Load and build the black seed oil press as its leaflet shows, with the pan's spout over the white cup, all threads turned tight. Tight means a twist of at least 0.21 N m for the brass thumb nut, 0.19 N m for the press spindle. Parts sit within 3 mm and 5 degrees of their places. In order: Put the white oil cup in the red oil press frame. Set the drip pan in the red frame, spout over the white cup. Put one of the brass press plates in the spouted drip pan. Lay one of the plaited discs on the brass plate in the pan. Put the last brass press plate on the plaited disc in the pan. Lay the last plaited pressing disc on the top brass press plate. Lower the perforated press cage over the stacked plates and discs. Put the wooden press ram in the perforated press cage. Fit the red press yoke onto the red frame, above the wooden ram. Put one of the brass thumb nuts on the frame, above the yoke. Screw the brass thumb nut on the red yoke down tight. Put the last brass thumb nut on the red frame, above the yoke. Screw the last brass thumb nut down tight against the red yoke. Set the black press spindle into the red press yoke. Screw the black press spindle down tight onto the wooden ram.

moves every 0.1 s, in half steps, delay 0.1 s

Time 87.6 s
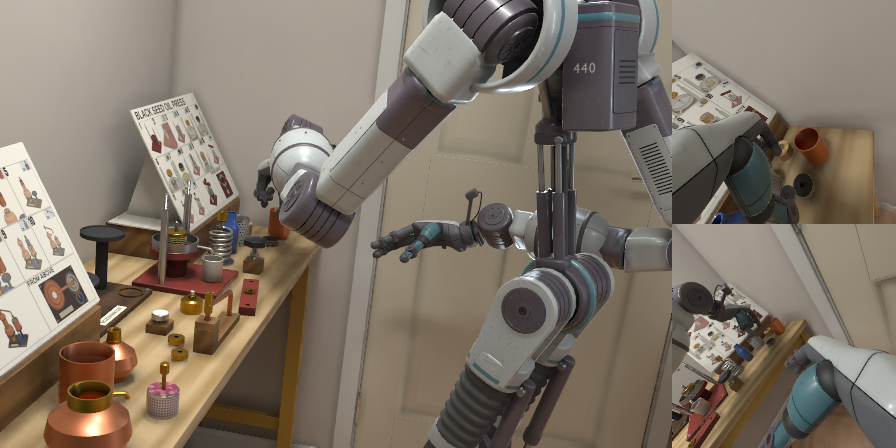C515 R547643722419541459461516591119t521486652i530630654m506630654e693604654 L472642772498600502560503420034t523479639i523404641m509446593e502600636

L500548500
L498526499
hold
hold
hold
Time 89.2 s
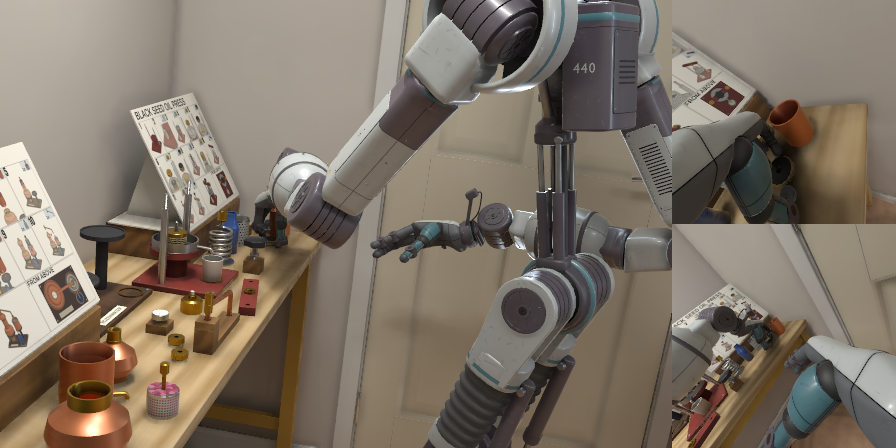C515 R547643722419541459461516591119t521486652i530630654m506630654e693604654 L472661772500600500559500419034t523479639i523404641m509446593e506601637

L500502500
L500504500t500499497i500502497
Lt501495495i501505495
hold
Li501504497
Lt500498499i500503499
Li501505500
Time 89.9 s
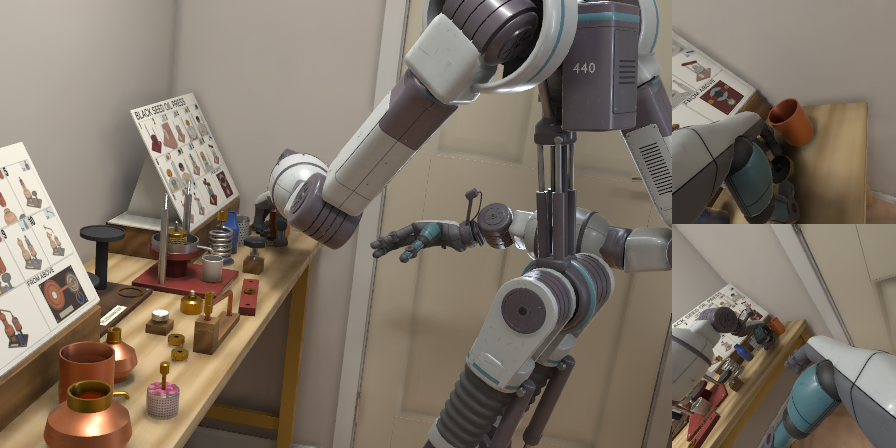C515 R547643722419541458461516591119t521486652i530630654m506630654e693604654 L472662772500600500559500419027t524475634i525409635m509446593e506601637

Lt500501502i500502500
Lt501497501i501504498m500500497
Lt501492500i501507497m500501496
Lt500491498i501508497
Lt501489495i502510498m500500496
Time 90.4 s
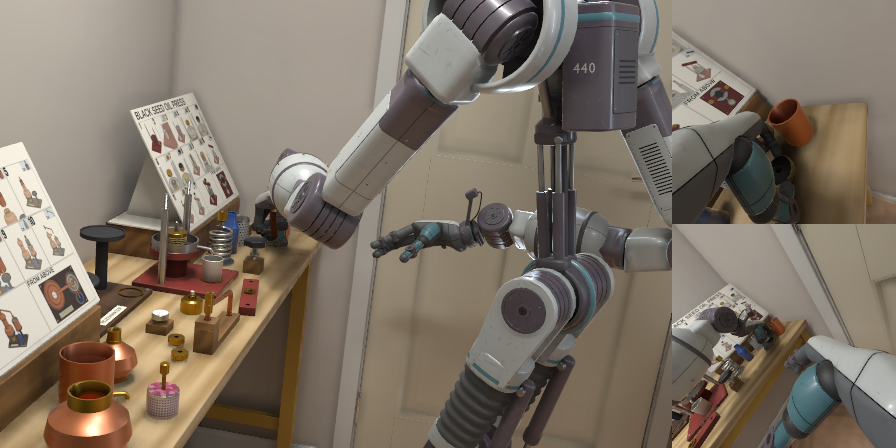C515 R547643722419541458461516591119t521486652i530630654m506630654e693604654 L472661772500600500559500419025t524475635i525412634m509446590e506601637

Lm500500496
Lm500500496
Li501510497m500500496
Lm500500496
L500498500
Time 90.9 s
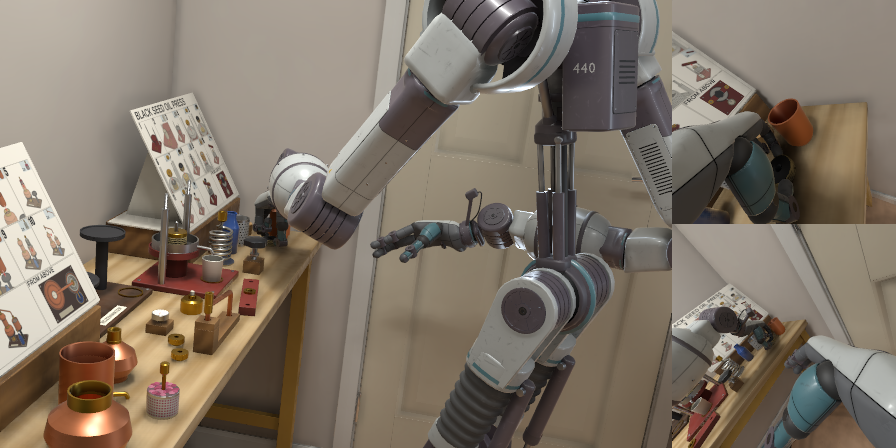C515 R547643722419541458461516591119t521486652i530630654m506630654e693604654 L472662772500600500559500419023t524473633i526412635m509447584e506601637

L500490500m500499497
L499476497
L497456493
L494438487m500498498
L486420473
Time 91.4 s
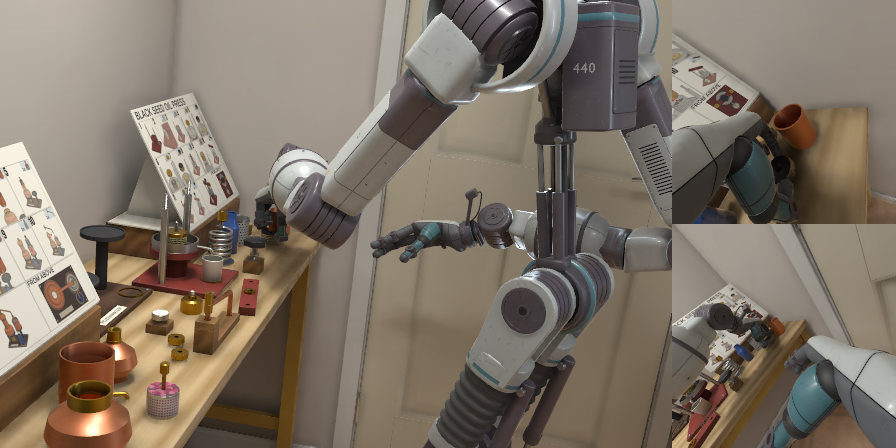C515 R547643722419541458461516591119t521486652i530630654m506630654e693604654 L472656772499600500559500419024t525473633i525412635m509446580e505601636

L479414458
L471414444499498497500e460494454
L468420435
L462426429498498499500
L459432425
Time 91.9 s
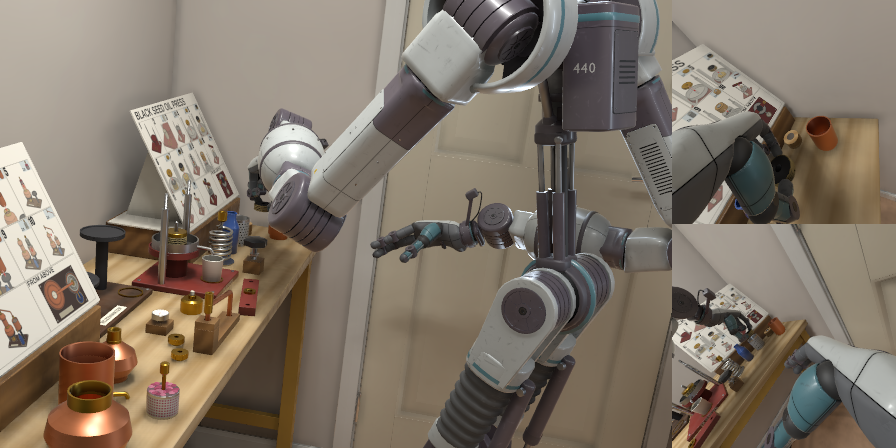C515 R547643722419541458461516591119t521486652i530630654m506630654e693603654 L466634760500600501560501420025t525473633i525412635m509444578e496600626

L458438424498498499500
L457442421498496499500
L455446418
L451448415498498499500e463484434
L450454414498496499500e462482432
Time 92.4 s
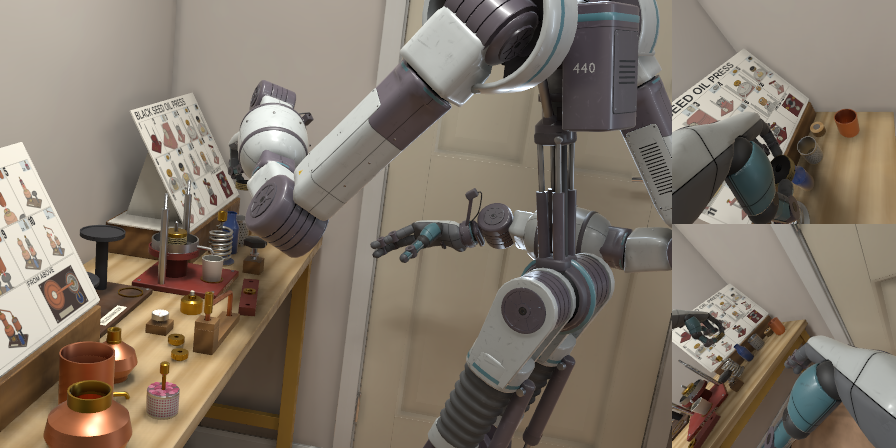C515 R547643722419541458461516591119t521486652i530630654m506630654e693603654 L456618740500600501561501421025t525473633i525412635m509444578e488599610

L451458413
L449464412498496499500
L447468411
L446478409498498499500
L446486409
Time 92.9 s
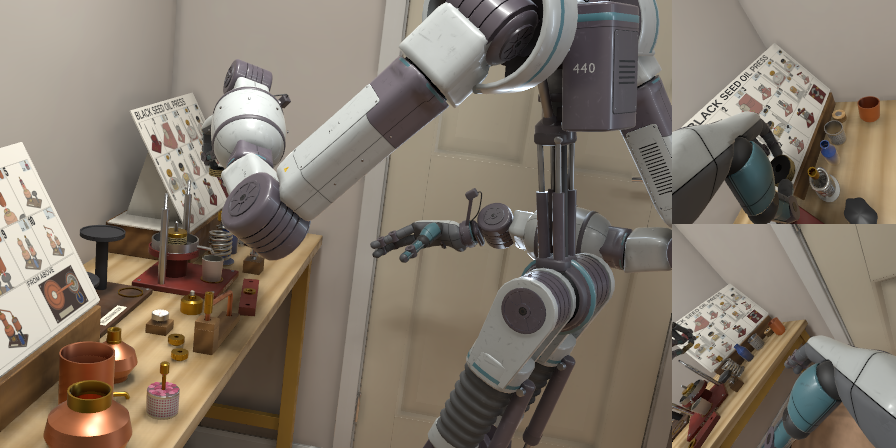C515 R547643722419541458461516591119t521486652i530630654m506630654e693604654 L442607716500600500564500423025t525473633i525412635m509444578e480595591

L446502409500498500500
L445520414500496500500
L455546429
L467566447
L480578468
